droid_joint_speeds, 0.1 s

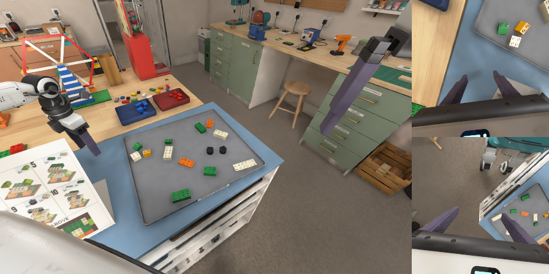R joints 109 36 -73 98 -69 115 -111, 410 -162 1188, 0 0 -100, 0 100 0, 128. L joints 79 85 -91 79 -88 77 -13, 385 597 888, 0 0 -100, -12 -99 0, 77. Torso joints 398. Base. Head 20 45. Camera 147 28 1369, 66 24 -71, 34 -94 0

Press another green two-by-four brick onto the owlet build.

[0.00, 0.01, 0.00, 0.01, 0.00, 0.00, 0.00, 0.00, -0.03, -0.35, 0.06, 0.23, -0.15, 0.00, 1.05, 0.40, 0.000, 0.000, 0.000, 0.00, 0.00, 0.00]
